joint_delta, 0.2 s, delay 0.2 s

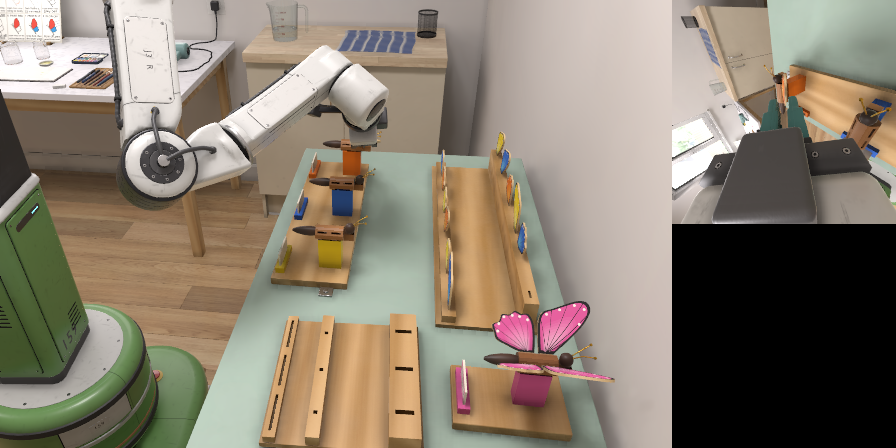R joints 89 44 -117 133 70 -66 44, 659 123 157, 5 76 -65, 6 -65 -76, 15. Torso joints 605. Base. Camera 630 -910 638, -2 83 -56, 100 2 -2

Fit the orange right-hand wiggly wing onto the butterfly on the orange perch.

R344541604447527447409505 B500500500
